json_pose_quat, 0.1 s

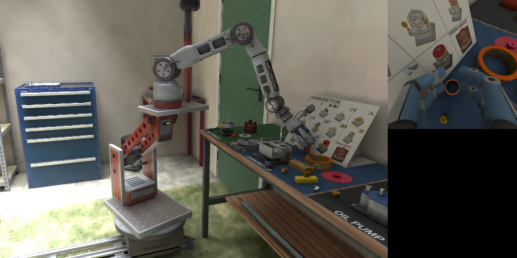R 835 405 65, 67 26 -69, 36 -93 0, 25, tips 18 -20 147, 18 20 147, -18 23 147, -18 -23 147. Base. Camera 1515 -885 473, -75 62 -25, 63 77 1
{"arm": {"position": [0.835, 0.405, 0.065], "rotation": [0.073, -0.905, -0.166, -0.385], "gripper": 0.025, "thumb": [0.018, -0.020, 0.147], "index": [0.018, 0.020, 0.147], "middle": [-0.018, 0.023, 0.147], "ring": [-0.018, -0.023, 0.147]}, "base": [0.000, 0.000, 0.000]}

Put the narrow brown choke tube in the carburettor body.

{"arm": {"position": [0.835, 0.405, 0.072], "thumb": [0.018, -0.021, 0.147], "index": [0.018, 0.021, 0.147], "middle": [-0.018, 0.021, 0.147], "ring": [-0.018, -0.020, 0.147]}}
